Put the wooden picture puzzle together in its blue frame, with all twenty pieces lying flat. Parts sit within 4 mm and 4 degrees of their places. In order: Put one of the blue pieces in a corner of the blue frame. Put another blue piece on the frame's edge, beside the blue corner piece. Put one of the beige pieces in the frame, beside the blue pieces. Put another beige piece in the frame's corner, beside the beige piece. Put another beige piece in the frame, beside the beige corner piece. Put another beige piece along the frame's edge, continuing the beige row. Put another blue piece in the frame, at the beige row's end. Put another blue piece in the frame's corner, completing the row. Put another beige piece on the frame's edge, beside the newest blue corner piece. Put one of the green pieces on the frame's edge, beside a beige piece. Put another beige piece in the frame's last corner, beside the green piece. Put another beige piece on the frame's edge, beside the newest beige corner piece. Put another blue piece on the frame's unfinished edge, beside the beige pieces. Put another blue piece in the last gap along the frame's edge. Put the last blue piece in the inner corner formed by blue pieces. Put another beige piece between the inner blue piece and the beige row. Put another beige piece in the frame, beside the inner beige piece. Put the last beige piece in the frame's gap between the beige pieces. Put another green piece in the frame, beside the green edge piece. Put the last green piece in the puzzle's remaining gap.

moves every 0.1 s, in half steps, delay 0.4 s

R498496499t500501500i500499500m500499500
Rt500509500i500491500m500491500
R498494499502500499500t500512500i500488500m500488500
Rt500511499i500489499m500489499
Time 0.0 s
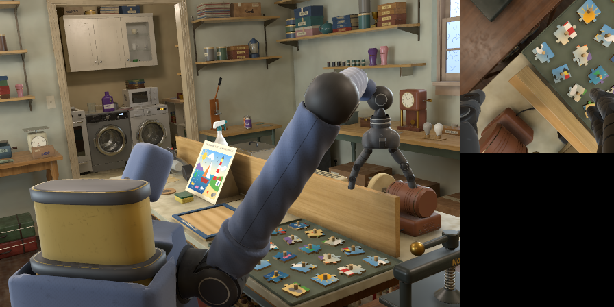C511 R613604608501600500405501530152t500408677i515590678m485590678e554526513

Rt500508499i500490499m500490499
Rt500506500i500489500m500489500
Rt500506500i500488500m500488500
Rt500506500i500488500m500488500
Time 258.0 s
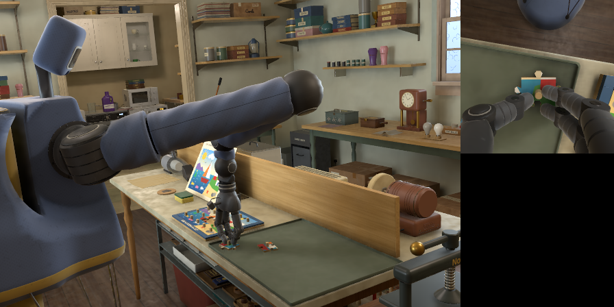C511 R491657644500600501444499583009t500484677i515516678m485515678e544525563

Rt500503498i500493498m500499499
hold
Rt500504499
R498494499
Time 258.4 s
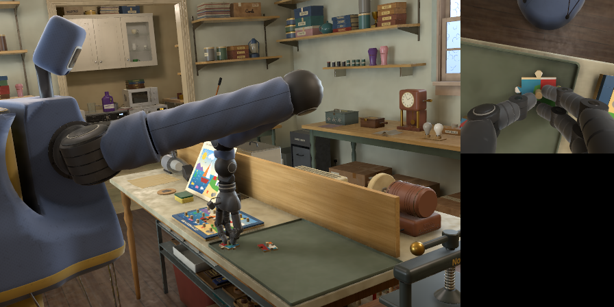C511 R491657645500600501444499583002t500488677i515516679m485509678e544525563

R498488499
R498480501
R498474501
R498474501
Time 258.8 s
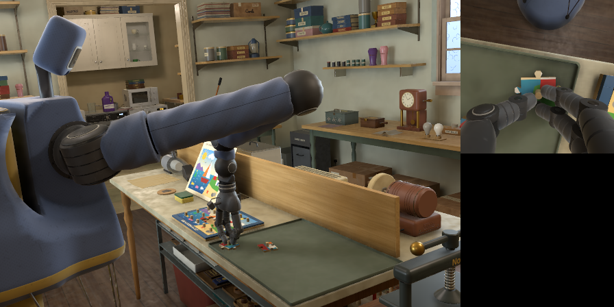C511 R491657645499600501444499583001t500488676i515514678m485508677e544525563

R496476499e496480493
R496482499e496484495
R498488501e498498499
R498494501
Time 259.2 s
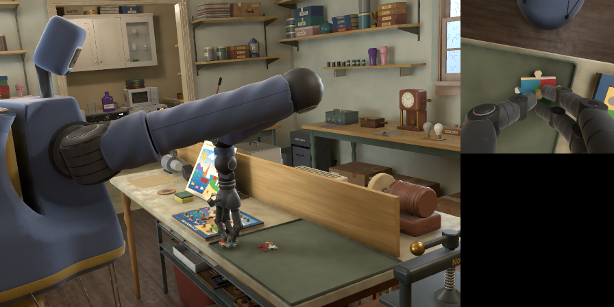C511 R491653644500600501444499583001t500488677i515514678m485508677e544523562

hold
hold
R495478506499494498500
R494460514499486498500
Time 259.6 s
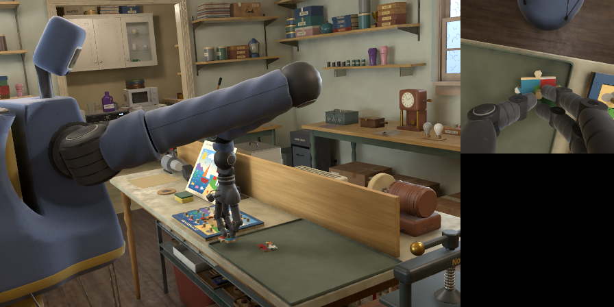C511 R491650644500600501444499583001t500488677i515514678m485508677e543519561

R490452530498462501500
R487454543498440501500e486464531
R485462548500430500500t500504498i500494498m500499499e482464539
R485472548500428500500
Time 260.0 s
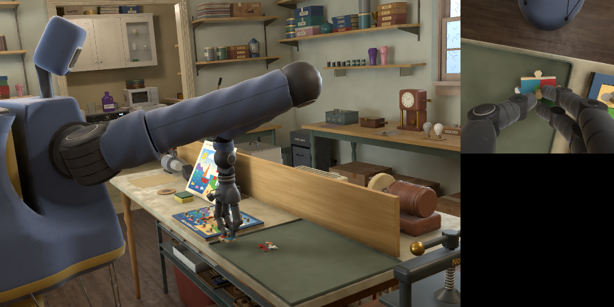C511 R491648645500600501443499582001t500488677i515514678m485508677e543518561

R484478544500428500500m500499500
R483482542500430500500e484482540
R483488540500430500500e484482540
R484492540502428499500e483486540
